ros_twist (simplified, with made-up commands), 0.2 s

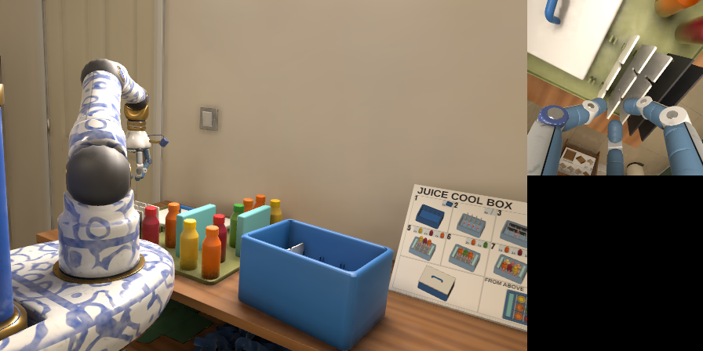R 508 414 197, 0 0 -100, -100 -1 0, 22, tips 0 -19 147, 16 10 146, -16 9 147. Base. Camera -398 -620 493, 84 51 -20, 53 -85 6

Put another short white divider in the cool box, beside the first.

twist: {linear: {x: 0.002, y: -0.001, z: -0.038}, angular: {x: 0.00, y: 0.00, z: 0.00}}
gripper: {position: 0.022}
thumb: {thumb_x: 0.000, thumb_y: 0.000, thumb_z: 0.000}
index: {index_x: 0.000, index_y: 0.000, index_z: 0.000}
middle: {middle_x: 0.000, middle_y: 0.000, middle_z: 0.000}
cmd_vel: {linear: {x: 0.000, y: 0.000}, angular: {z: 0.00}}
